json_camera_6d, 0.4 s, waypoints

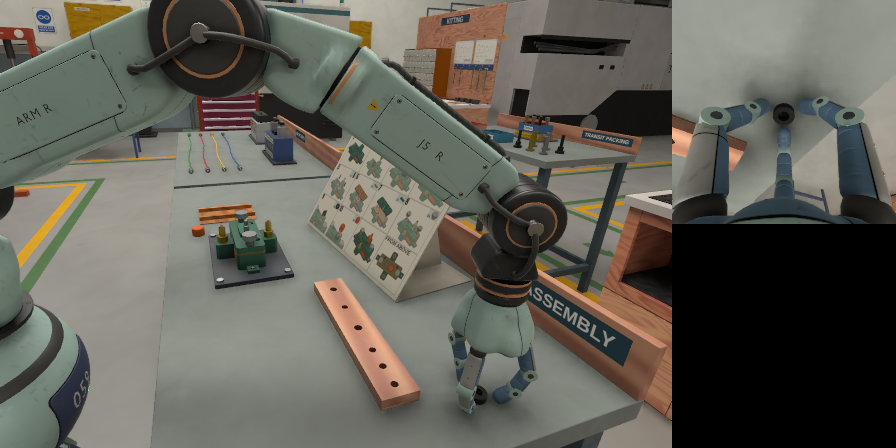R 188 219 515, -3 92 39, 34 37 -86, 39, tips 0 -27 147, 24 14 146, -23 14 146. Base. Camera 409, 2 -92 -38
{"arm": {"position": [0.188, 0.219, 0.515], "rotation": [0.940, -0.105, 0.326, 0.341, 0.372, -0.863], "gripper": 0.039, "thumb": [0.000, -0.027, 0.147], "index": [0.024, 0.014, 0.146], "middle": [-0.023, 0.014, 0.146]}, "base": [0.000, 0.000, 0.000]}

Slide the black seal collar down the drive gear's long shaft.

{"arm": {"position": [0.188, 0.220, 0.515], "rotation": [0.940, -0.106, 0.325, 0.341, 0.373, -0.863], "gripper": 0.029, "thumb": [0.000, -0.020, 0.147], "index": [0.019, 0.011, 0.146], "middle": [-0.019, 0.011, 0.146]}, "base": [0.000, 0.000, 0.000]}
